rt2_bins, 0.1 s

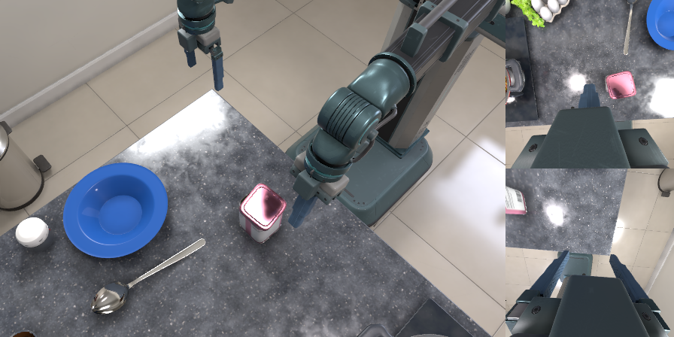R 637 -158 212, 0 0 -100, 0 -100 0, 80. L 741 216 224, 32 2 -95, 0 -100 -2, 0. Camera 999 370 925, -34 -35 -87, -73 68 1

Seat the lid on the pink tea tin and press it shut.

0 128 128 120 128 128 128 0 128 128 120 128 128 128 251
